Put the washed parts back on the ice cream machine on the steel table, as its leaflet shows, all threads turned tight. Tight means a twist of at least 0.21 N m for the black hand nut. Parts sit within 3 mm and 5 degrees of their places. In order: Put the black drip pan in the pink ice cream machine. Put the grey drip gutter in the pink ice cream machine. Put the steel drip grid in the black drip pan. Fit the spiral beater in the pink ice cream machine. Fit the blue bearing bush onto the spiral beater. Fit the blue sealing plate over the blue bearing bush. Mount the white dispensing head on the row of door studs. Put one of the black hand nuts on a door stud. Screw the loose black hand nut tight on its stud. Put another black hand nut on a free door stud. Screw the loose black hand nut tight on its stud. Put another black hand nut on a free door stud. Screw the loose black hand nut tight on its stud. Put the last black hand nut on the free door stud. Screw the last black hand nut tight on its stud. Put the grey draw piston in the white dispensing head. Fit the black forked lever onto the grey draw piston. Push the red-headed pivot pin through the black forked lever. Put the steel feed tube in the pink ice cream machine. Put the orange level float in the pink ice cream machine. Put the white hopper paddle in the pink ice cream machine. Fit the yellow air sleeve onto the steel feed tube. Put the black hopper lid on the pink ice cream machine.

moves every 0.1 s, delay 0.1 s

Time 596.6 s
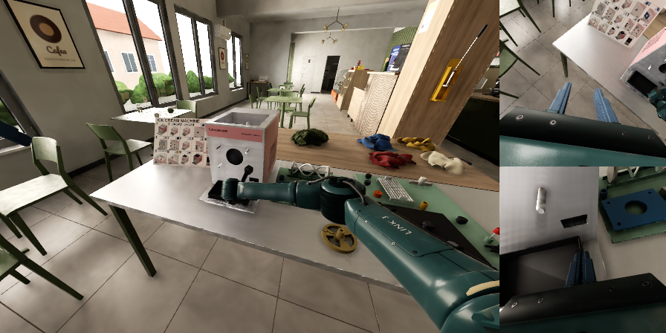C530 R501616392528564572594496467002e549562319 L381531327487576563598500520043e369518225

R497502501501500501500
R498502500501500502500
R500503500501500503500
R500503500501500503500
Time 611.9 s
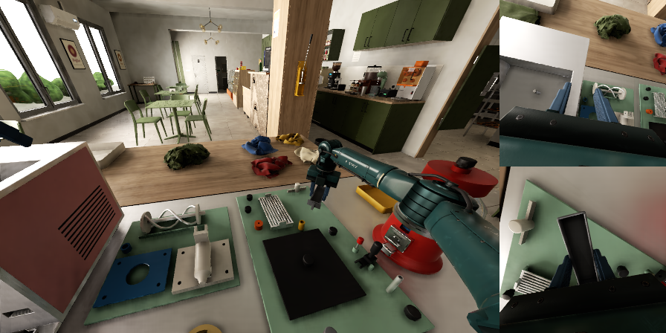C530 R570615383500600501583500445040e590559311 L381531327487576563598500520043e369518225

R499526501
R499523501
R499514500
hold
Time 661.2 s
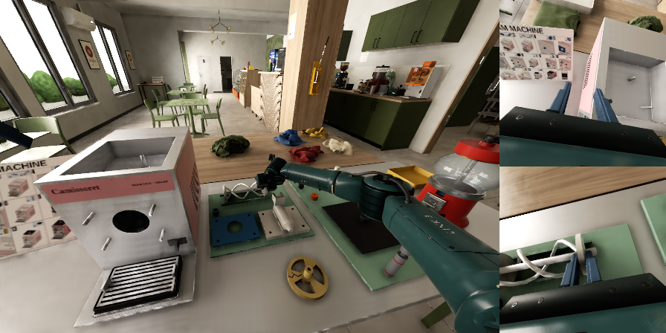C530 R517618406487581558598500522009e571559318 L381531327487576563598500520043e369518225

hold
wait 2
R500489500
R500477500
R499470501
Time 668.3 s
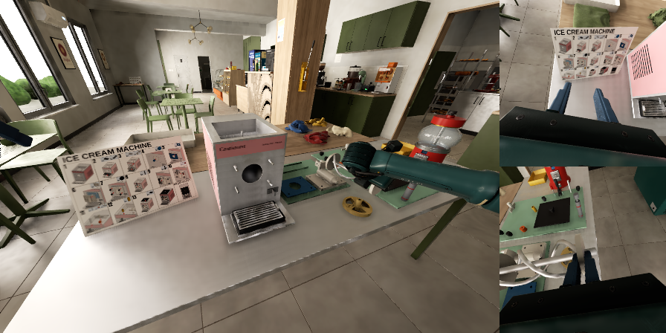C530 R606581361570563535544500410009e618545287 L381531327487576563598500520043e369518225

B498517497
B498520496
B497523496
B497525496
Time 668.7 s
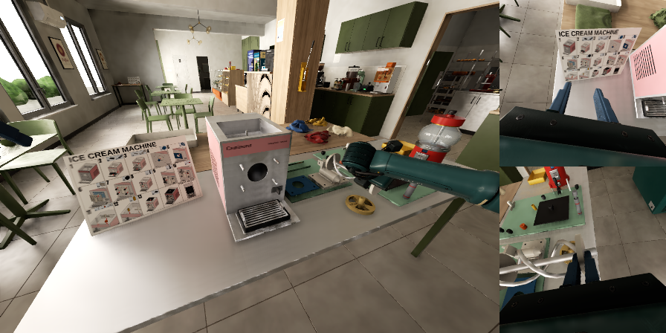C530 R606581361570563535544500410009e617545286 L381531327486576563598500520043e368518224

B497527495
B497529495
B497532494
B497534494
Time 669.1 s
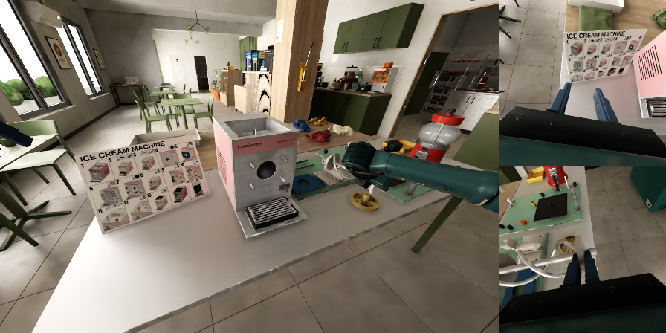C530 R606581361570563535544500410009e616544286 L381531327486576563598500520043e367518224

B497534494
B496536494
B496537494
B496538493
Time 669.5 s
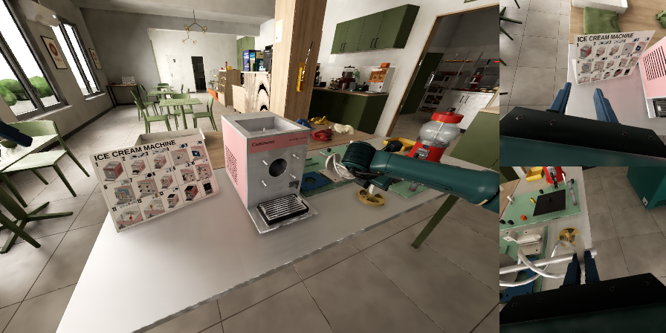C530 R606581361570563535544500410009e618545287 L381531327487576563598500520043e369518225

B496539493
B496539493
B496538493
B496538493
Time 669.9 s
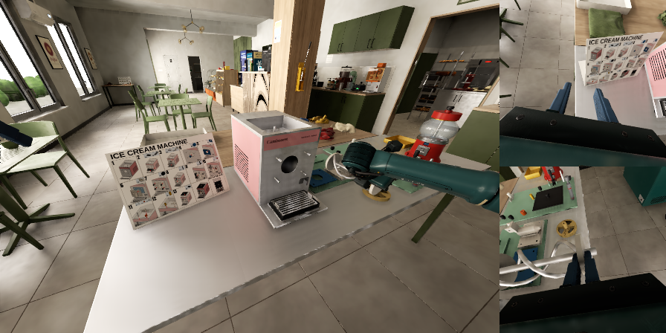C530 R606581361570563535544500410009e617545286 L381531327487576563598500520043e367518225

B497538493
B497538494
B496536494
B496535494
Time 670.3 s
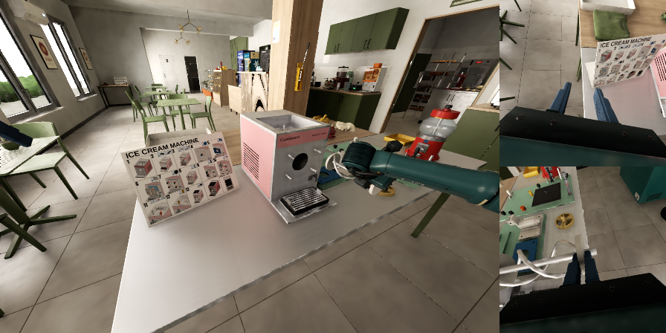C530 R606581361570563535544500410009e618544287 L381531327487576563598500520043e369518225

B497533494
B497532494
B497530494
B497527495
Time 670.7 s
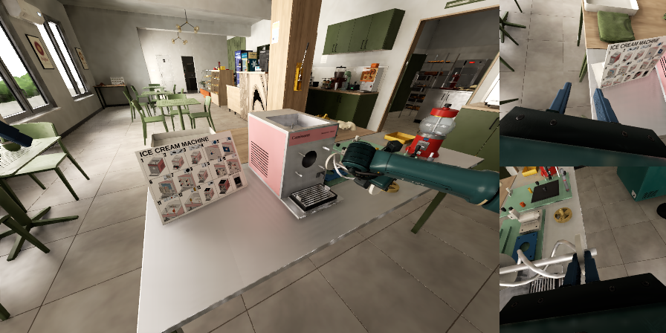C530 R606581361570563535544500410009e617544286 L381531327487576563598500520043e368518224

B497525496
B497523496
B498520496
B498518497
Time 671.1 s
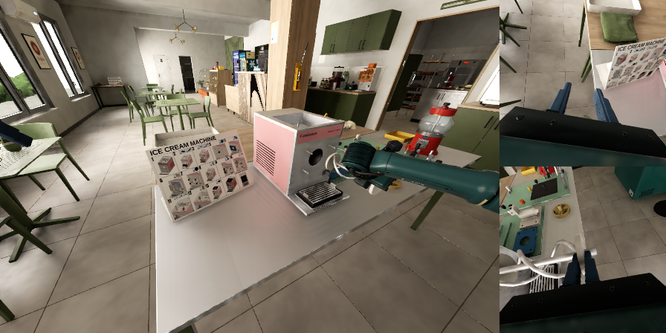C530 R606581361570563535544500410009e617545286 L381531327487576563598500520043e368518225

B499514498
B499511498
B499508498
B499505499
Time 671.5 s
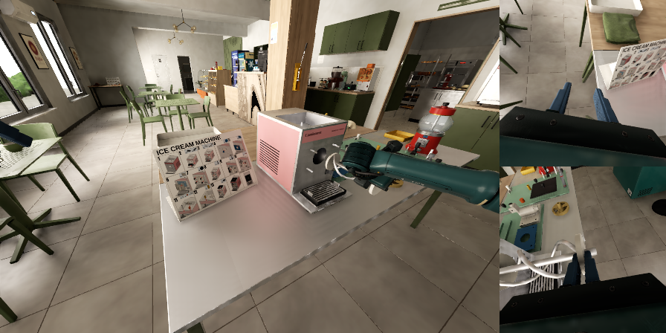C530 R606581361570563535544500410009e618544287 L381531327487576563598500520043e369518225

hold
hold
hold
R495499505
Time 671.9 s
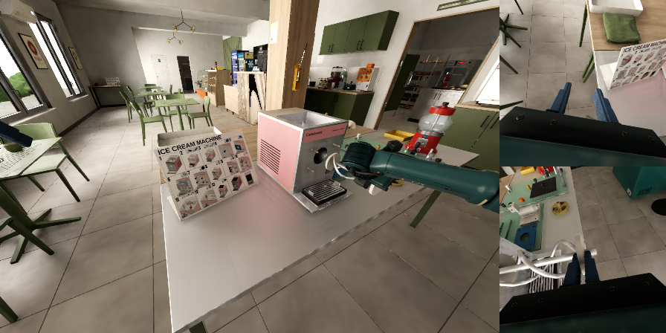C530 R606581361570563535544500410009e618544287 L381531327487576563598500520043e369518225

R489498511
R487499514501499500500
R489499512
R493499507
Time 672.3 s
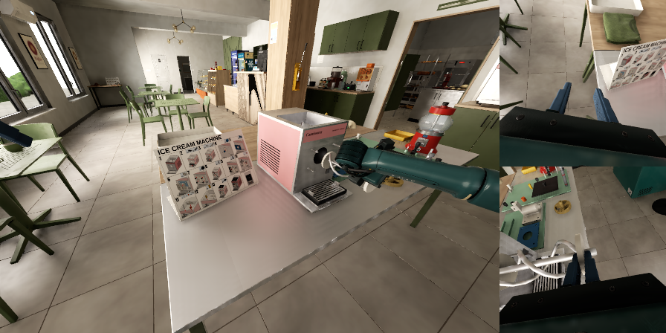C530 R601581366570563535545500411009e614545292 L381531327487576563598500520043e369518225

hold
hold
hold
R500499500501500501500
hold
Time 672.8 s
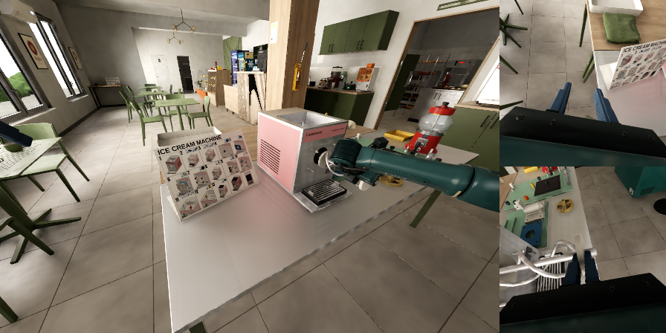C530 R601581366569563535545500411009e614545293 L381531327487576563598500520043e369518225

hold
R498506503506500502500
R497513506510500505500
R497515507511500506500
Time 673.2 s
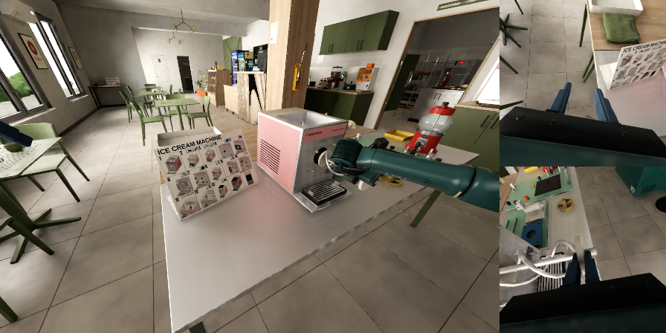C530 R600583367568563538545506411009e615546292 L381531327487576563598500520043e369518225

R496513507510500505500
R497507504507500503500
hold
R500499500
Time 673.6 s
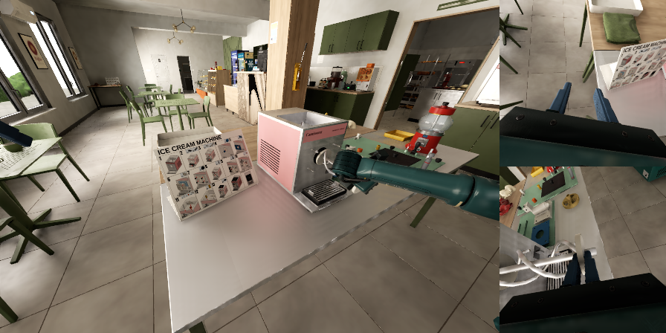C530 R599588370564562545544519412009e615547291 L381531327487576563598500520043e369518225

hold
hold
R499499501
R498499503
R498499504
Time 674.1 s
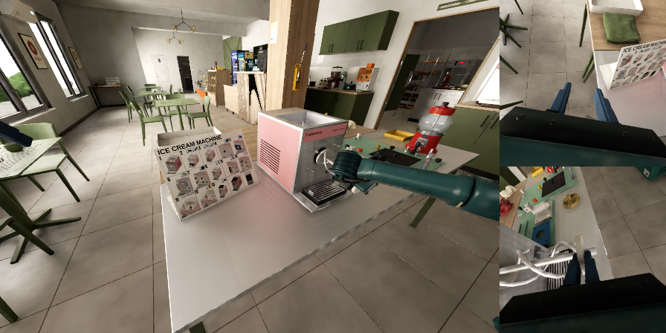C530 R599588370564562545544518412009e615547291 L381531327487576563598500520043e369518225

R498499503
R498499503
R497499504
R498500503
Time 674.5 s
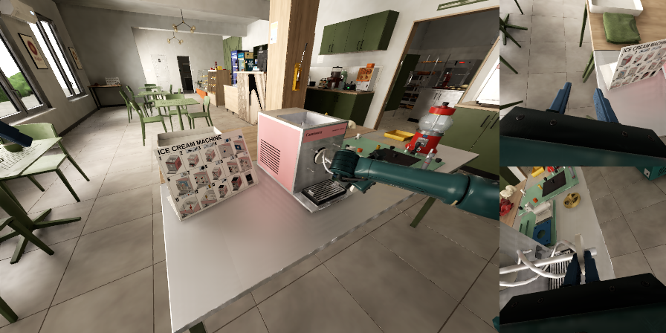C530 R598588372564562545544518412009e614548293 L381531327487576563598500520043e369518225

R499502501
R499503501
R499503501
R499500502500500500500
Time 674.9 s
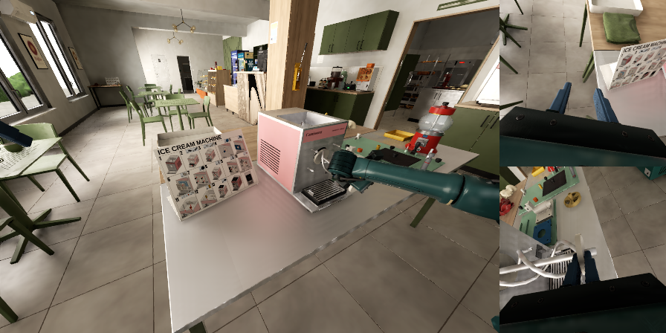C530 R598589373564562545544519412009e613548293 L381531327487576563598500520043e369518225

R499498502499500499500
R498497503498500499500
R498498503
R498498502499500499500
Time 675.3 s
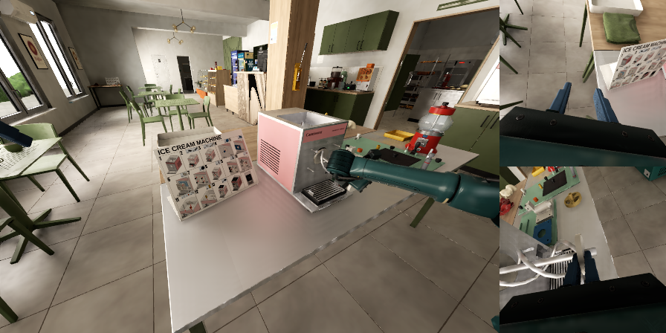C530 R597589374565562544544517412009e612548295 L381531327487576563598500520043e369518225

R499497502498500499500
R499496503498500499500
R499495503498500498500
R499495502498500498500
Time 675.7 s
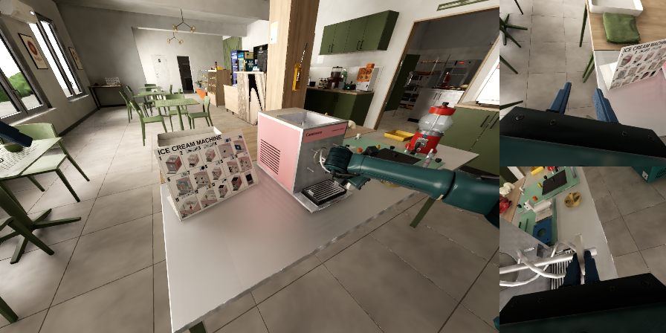C530 R597587375565563543544514411009e610547297 L381531327487576563598500520043e369518225

R499495502498500499500
R499495502498500499500
R498495503498500499500
R498495503498500499500
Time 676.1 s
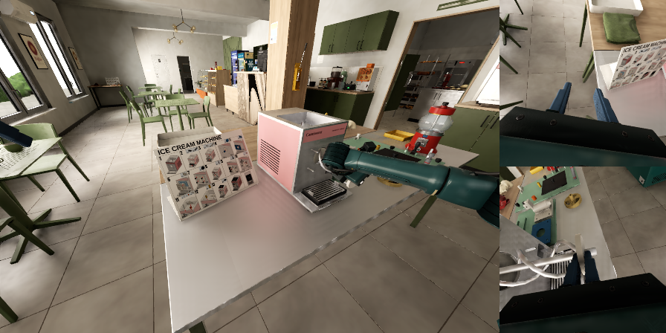C530 R596585376567563540544510411009e609547298 L381531327487576563598500520043e369518225

R499494502498500498500
R499494502498500498500
R499495503498500499500
R499495503499500499500
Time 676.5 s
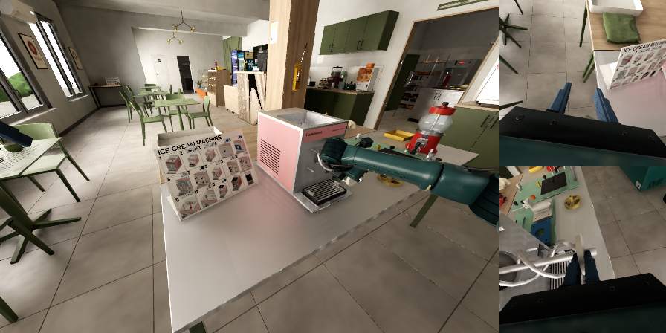C530 R596583377568563537545505411009e607546300 L381531327487576563598500520043e369518225

R499495502499500499500
hold
R499498500
hold
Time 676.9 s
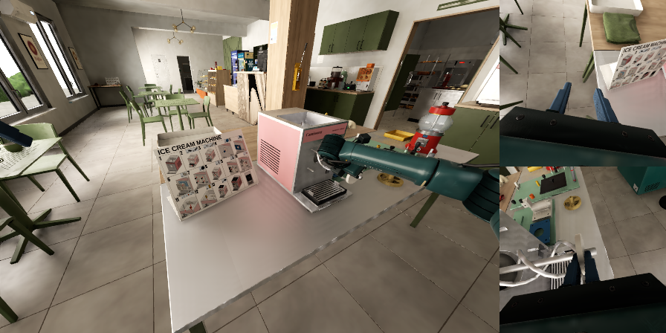C530 R595582377569563536545502411009e606545301 L381531327487576563598500520043e369518225

hold
R498498504
R495497510500500499500
R491496516
R490497518
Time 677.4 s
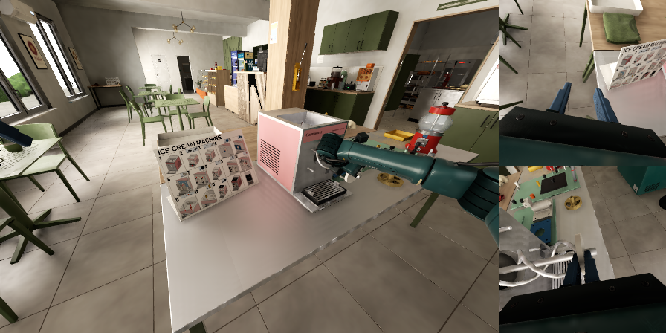C530 R593581381569563535544501410009e602545304 L381531327487576563598500520043e369518225

R489497520501499500500
R488498522
R488499523
R487499523
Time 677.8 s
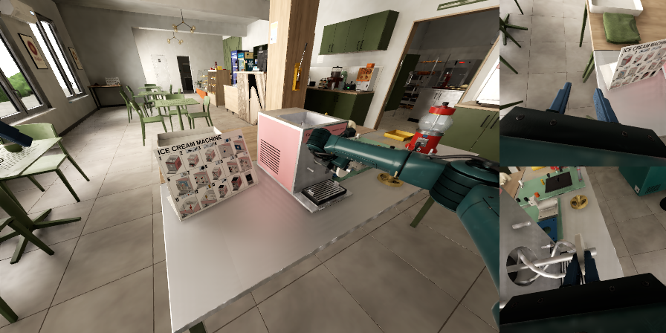C530 R589581390569563535545500411009e593545310 L381531327487576563598500520043e369518225

R489501519503500501500
R492504514504500502500
R496504508504499501500
R498502503503499501500
